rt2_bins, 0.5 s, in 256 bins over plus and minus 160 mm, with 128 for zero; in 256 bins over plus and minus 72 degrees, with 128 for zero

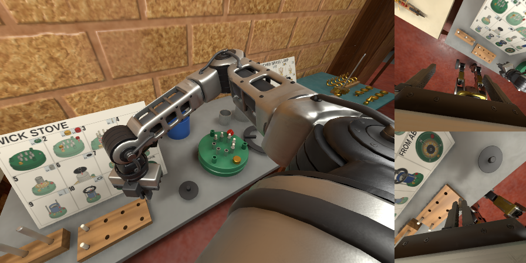R 349 -106 118, 1 0 -100, -76 -65 -1, 9. L 393 209 456, 0 0 -100, 0 -100 0, 110. Base. Head -46 41. Camera 99 -60 541, 52 -54 -66, -72 -70 0

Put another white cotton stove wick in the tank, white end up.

0 111 38 144 128 128 128 255 128 128 128 128 128 128 0 128 128 128 128 128
